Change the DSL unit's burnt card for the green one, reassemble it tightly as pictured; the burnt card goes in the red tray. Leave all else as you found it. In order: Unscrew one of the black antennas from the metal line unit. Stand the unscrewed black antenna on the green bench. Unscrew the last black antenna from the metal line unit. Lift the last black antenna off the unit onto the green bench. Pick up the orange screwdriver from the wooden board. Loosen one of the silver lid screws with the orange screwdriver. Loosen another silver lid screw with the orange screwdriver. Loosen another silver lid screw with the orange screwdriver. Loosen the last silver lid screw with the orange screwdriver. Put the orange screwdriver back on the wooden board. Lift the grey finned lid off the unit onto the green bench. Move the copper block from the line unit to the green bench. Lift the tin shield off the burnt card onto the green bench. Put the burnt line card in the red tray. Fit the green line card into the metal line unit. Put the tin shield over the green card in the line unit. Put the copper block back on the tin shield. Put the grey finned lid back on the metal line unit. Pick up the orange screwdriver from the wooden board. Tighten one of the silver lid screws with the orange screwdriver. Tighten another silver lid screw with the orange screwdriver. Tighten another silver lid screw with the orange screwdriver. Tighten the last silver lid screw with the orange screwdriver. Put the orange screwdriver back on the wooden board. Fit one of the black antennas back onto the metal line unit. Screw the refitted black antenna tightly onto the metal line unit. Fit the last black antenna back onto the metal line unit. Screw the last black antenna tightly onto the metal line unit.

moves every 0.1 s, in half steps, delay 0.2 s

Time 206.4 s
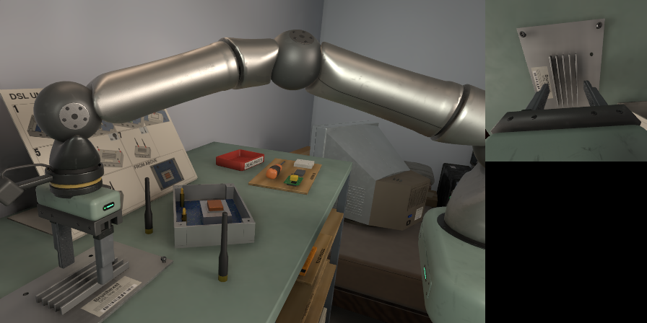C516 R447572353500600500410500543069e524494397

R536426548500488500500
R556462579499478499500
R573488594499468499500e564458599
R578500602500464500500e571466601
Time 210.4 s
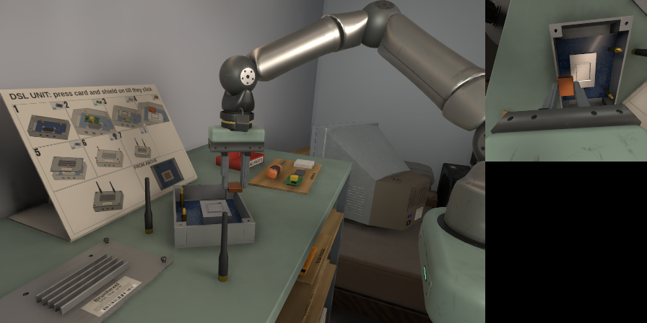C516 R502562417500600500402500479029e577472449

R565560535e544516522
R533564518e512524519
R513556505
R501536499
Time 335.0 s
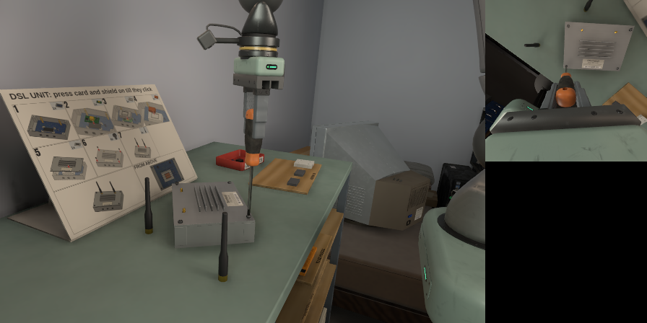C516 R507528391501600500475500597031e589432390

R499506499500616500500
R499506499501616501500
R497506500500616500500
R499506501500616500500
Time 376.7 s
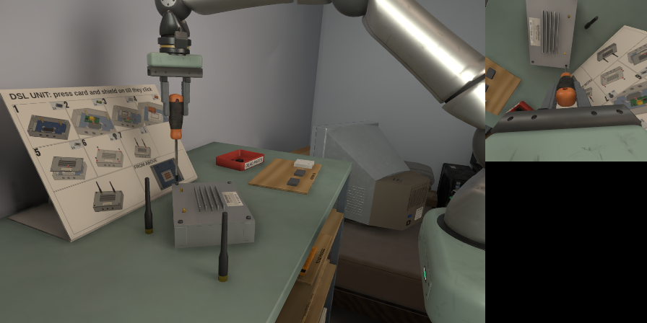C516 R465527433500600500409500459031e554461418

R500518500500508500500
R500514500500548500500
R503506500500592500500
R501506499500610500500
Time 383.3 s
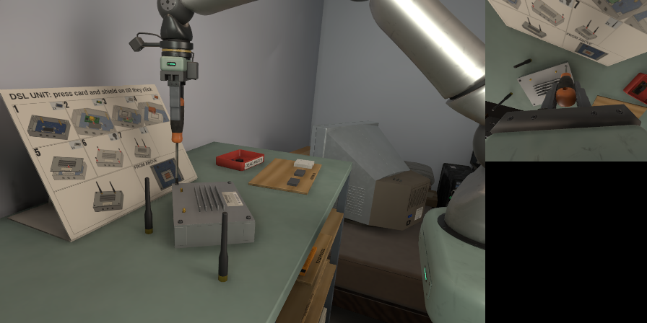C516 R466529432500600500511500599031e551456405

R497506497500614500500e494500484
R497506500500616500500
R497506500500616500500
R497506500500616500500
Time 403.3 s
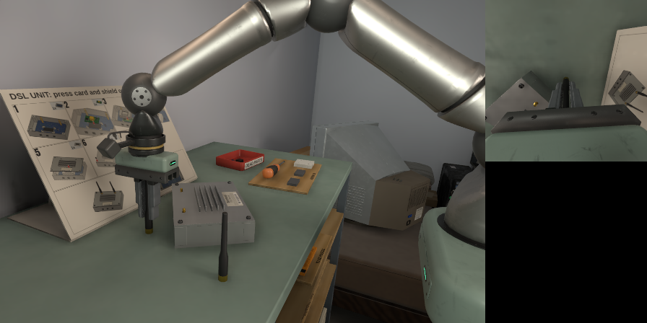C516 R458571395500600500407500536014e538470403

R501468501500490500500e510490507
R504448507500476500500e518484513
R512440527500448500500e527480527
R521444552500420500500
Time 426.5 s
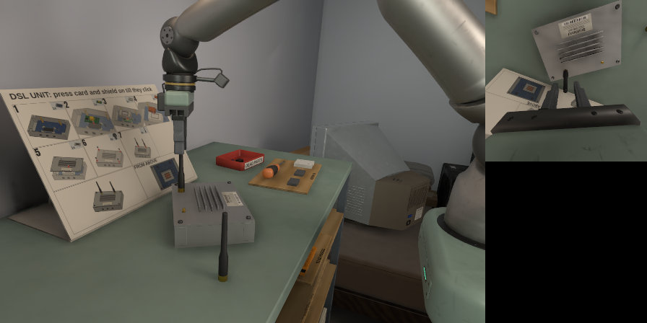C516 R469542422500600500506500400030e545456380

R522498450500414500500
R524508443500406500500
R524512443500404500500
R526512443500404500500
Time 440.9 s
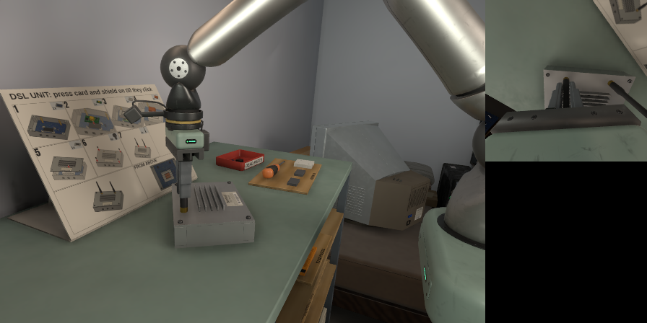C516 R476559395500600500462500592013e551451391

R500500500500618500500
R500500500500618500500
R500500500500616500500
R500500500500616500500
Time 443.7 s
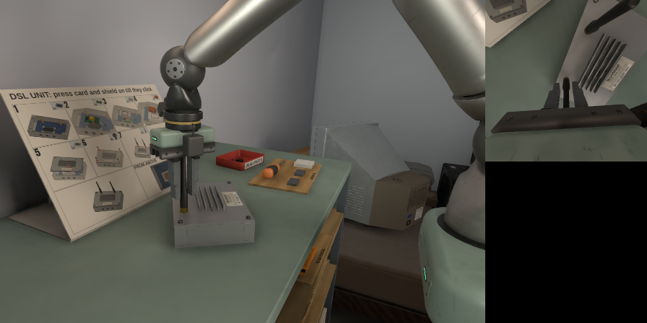C516 R476560395500600500577500564024e550451382

R500500500500382500500
R500500500500382500500
R500500500500384500500
R500500500500384500500
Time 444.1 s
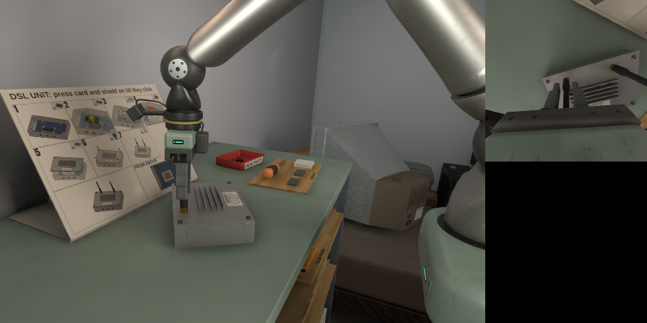C516 R475560395500600500487500599024e551451390

R500500500500384500500
R500500500500384500500
R500500500500382500500
R500500500500382500500
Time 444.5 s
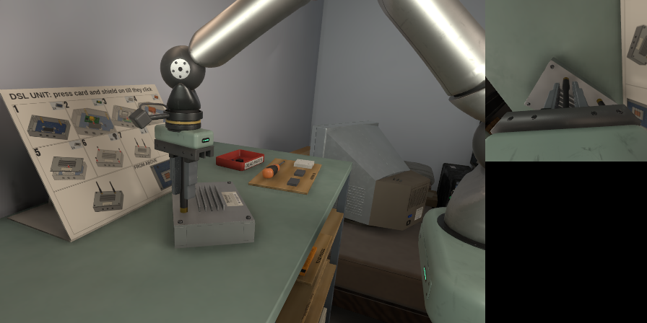C516 R475560395500600500415500552024e552452398

R500500500500384500500
R500502500500384500500
R500500500500392500476
R500500500500432500500
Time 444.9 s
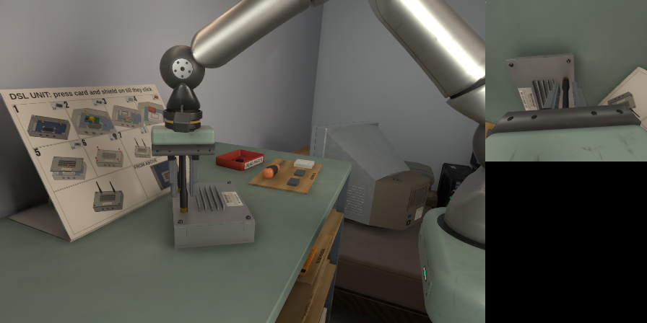C516 R475560395500600500406500466024e553455406

R500500500
hold
hold
R500500500500500500500
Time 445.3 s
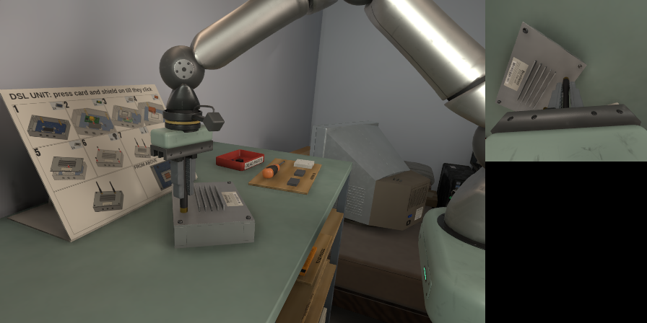C516 R475560395500600500436500423014e553457410

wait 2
R500500500500550500500
R500500500500600500500
R500500500500616500500
R500500500500616500500
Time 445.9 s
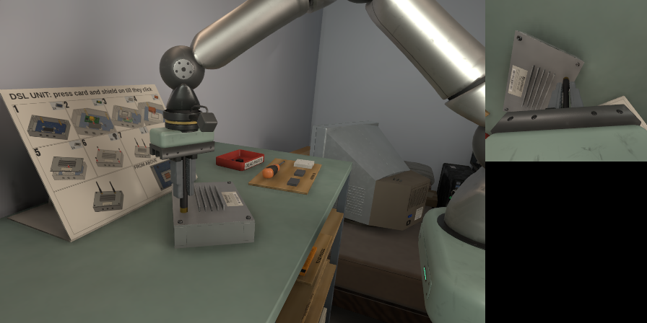C516 R475560395500600500425500434014e553456409

R500500500500616500500
R500500500500616500500
R500500500501618499500
R499500499501618499500
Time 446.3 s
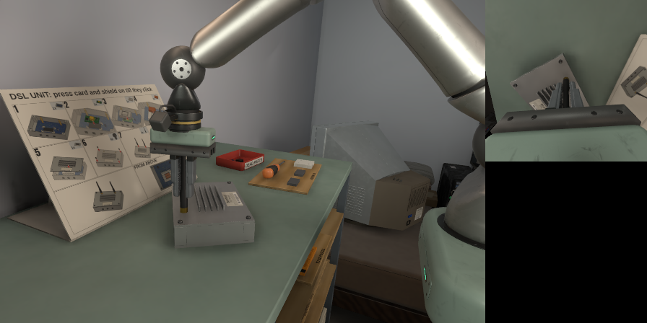C516 R476560395500600499404500527014e552453401

R499500499500616500500
R499500499500616500500
R500500500500616500500
R500500500500618500500
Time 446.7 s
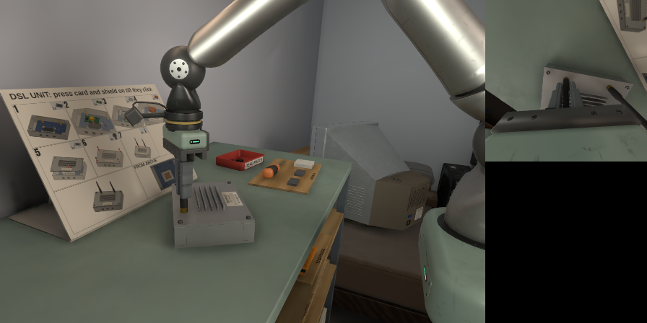C516 R476560395500600500461500592014e552452393

R499500501500618500500
R499500501500616500500
R499500501500616500500
R499500501500618500500
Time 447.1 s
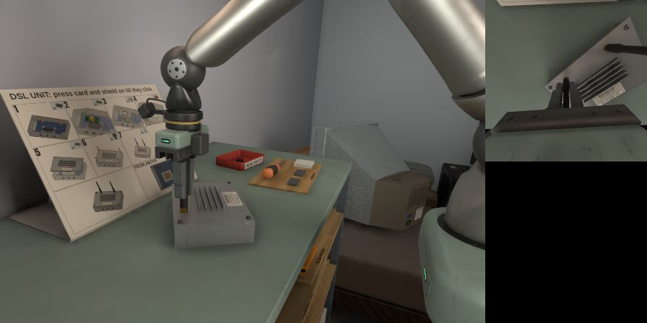C516 R476560395500600500538500592014e551451385

R499500501500618500500
R499500501500616500500
R500500500501616499500
R500500500501616499500
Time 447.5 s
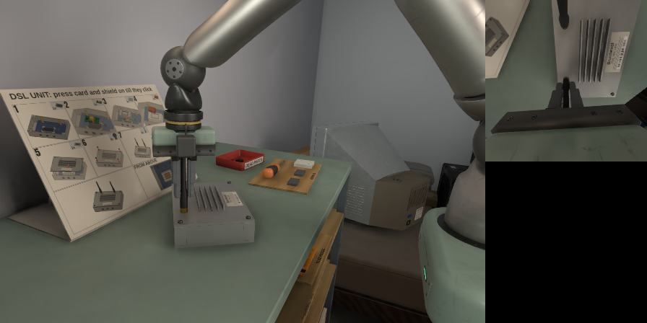C516 R476560395500600500599500517014e550452378

R500500500500618500500
R500500500500618500500
R500500500500616500500
R500500500500608500511
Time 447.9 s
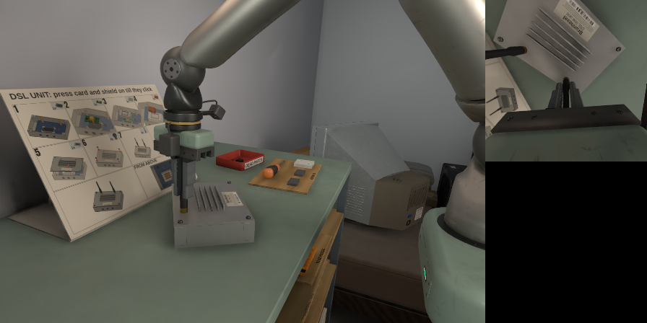C516 R475560395500600500575500434014e548453370

R500500500500568500500
hold
hold
R500500500500492500500
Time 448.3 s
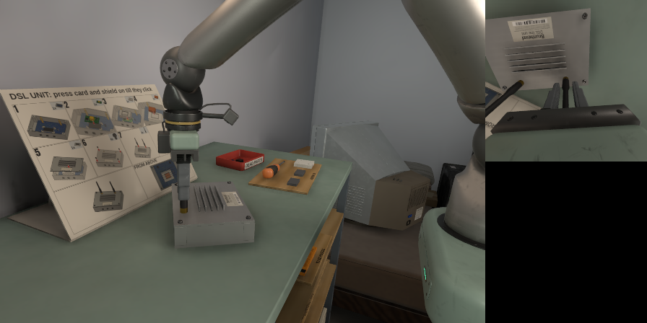C516 R475560395500600500521500402025e547455364

R500500500500450500500
R501500501500406500500
R501500501500386500500
R500500500500384500500
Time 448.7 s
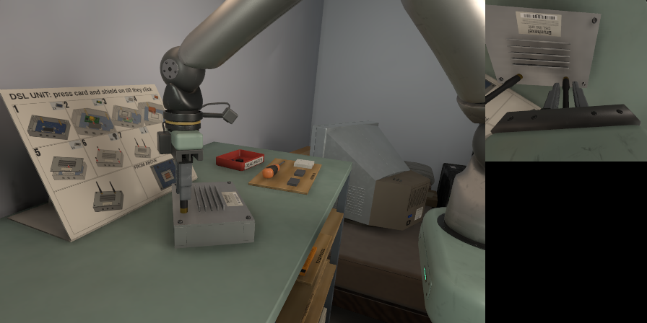C516 R475560395500600500546500411025e547455365

R499500499500382500500
R500500500500382500500
R500500500500384500500
R500500500500384500500
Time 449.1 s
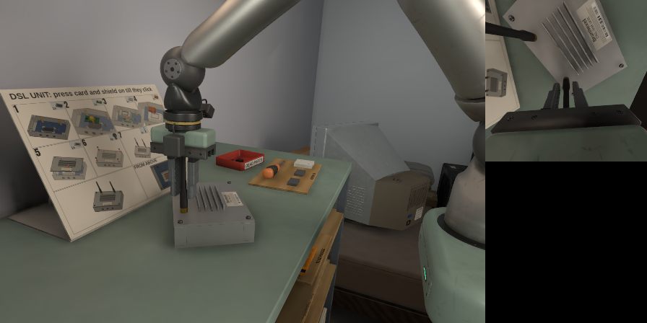C516 R475560395500600500595500469025e549452373

R500500500500382500500
R500500500500382500500
R500500500500384500500
R500500500500384500500
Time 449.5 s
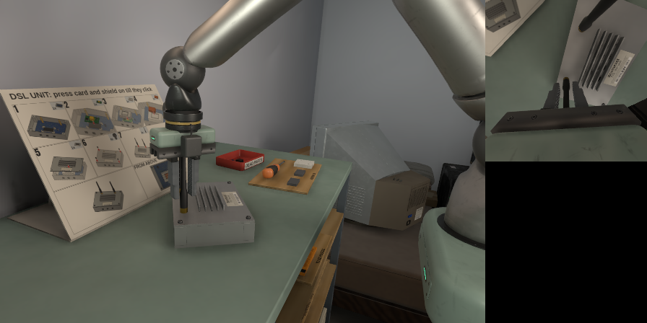C516 R475560395500600500577500564025e550451381

R500500500500384500500
R500500500500384500500
R500500500500384500500
R500500500500382500500
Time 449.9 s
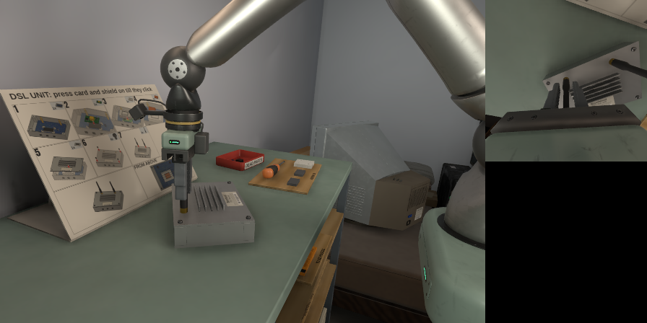C516 R475560395500600500509500600025e551451388

R500500500500382500500
R500500500500384500500
R500500500500384500500
R500502500500382500500
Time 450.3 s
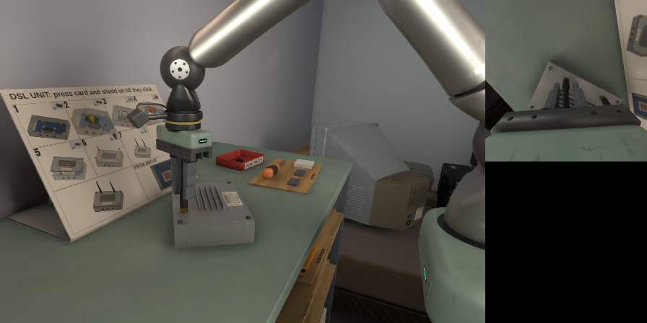C516 R475560395500600500421500561025e552452396

R500502500500382500500
R500500500500384500500
R500500500500384500500
R500500500500392500475
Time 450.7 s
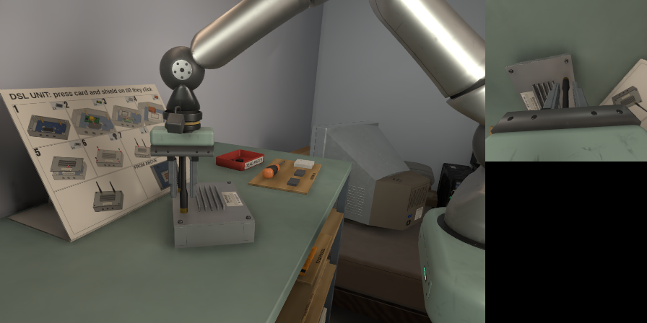C516 R475560395500600500403500476025e552454404

R500500500500434500500
R500500500500476500500
hold
hold
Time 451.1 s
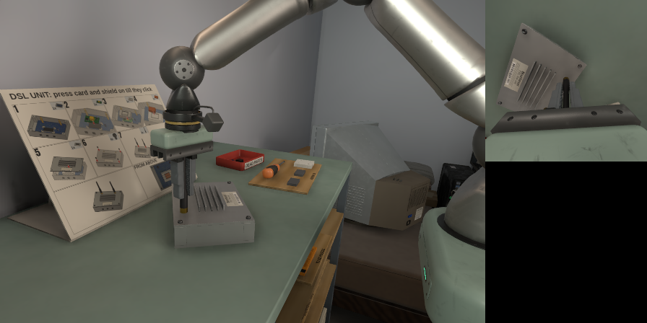C516 R476560395500600500436500423013e553457410

hold
R500500500500550500500
R500500500500600500500
R500500500500616500500
R500500500500618500500
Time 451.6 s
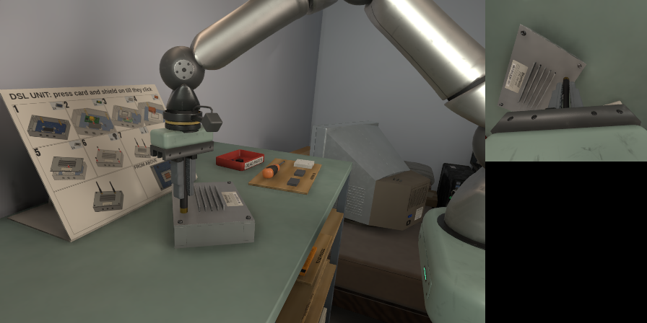C516 R476560395500600500433500426013e553456409

R499500499500618500500
R500500500501616499500
R500500500501616499500
R499500501501618499500
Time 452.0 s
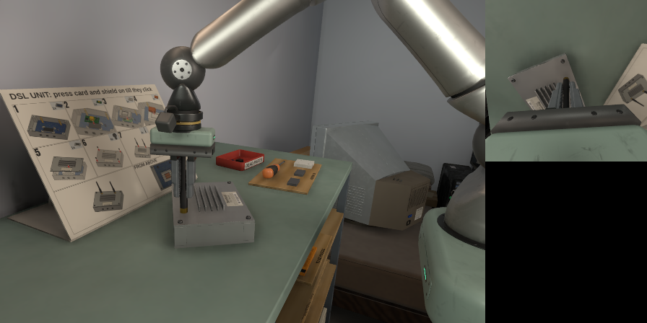C516 R476560395500600499401500517013e552453401

R499500501500618500500
R499500501500616500500
R499500501500616500500
R499500501500616500500
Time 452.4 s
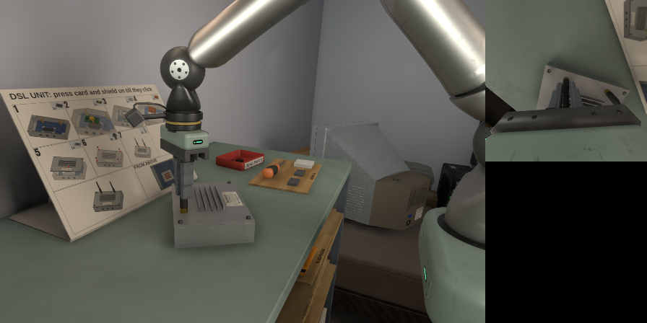C516 R476560395500600500452500588013e551452393

R499500501500616500500
R500500500500618500500
R500500500500618500500
R500500500500616500500
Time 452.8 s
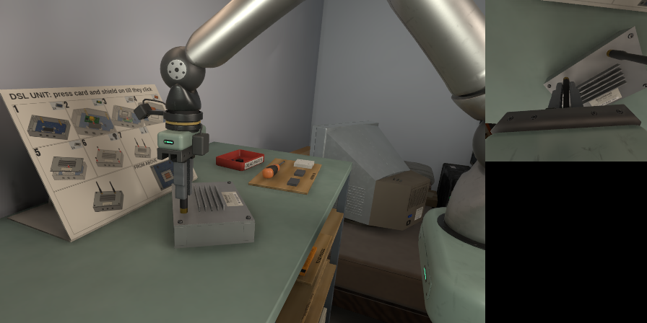C516 R476560395500600500527500596013e550451386

R500500500500616500500
R500500500500618500500
R500500500500618500500
R500500500500618500500
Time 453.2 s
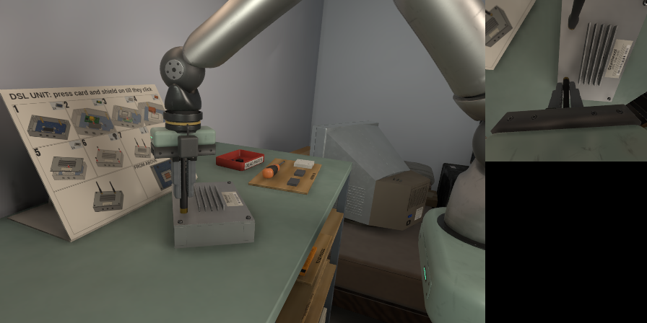C516 R476560395500600500596500529013e549452378

R500500500500620500500
R500500500500620500500
R500500500500618500500
R500500500500610500516
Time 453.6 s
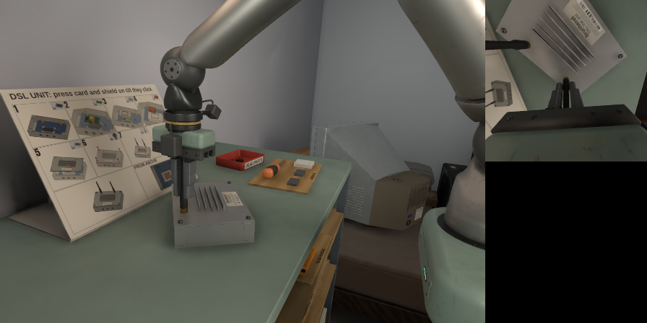C516 R476560395500600500582500443014e548453370

R500500500500570500500
hold
hold
hold
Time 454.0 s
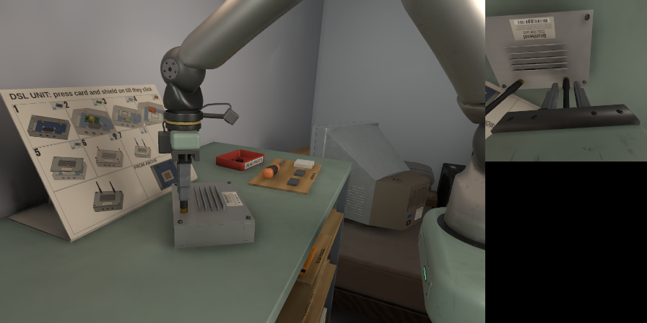C516 R475560395500600500523500403030e547455364

hold
R500468500
R500434500
R500404500
R500392500501498499500
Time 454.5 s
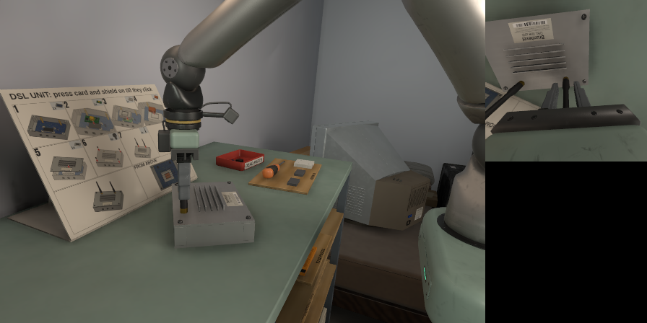C516 R475557395500600500521500402030e548454364

R504410502501482499500
R510440505500460500540
R517456509499434499540
R526460511499414499540
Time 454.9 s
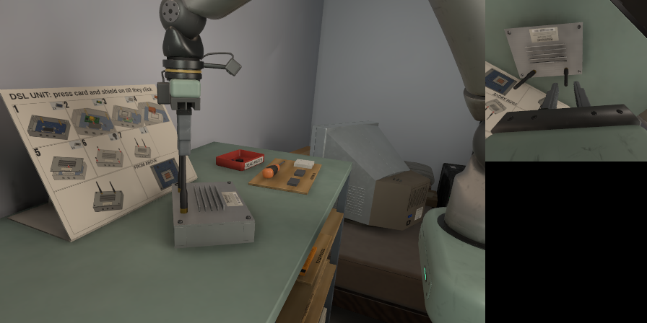C516 R476536395500600500527501404030e556447365

R533468513500404500540
R538472514500402500534
R539474516500402500500
R539476516500402500500
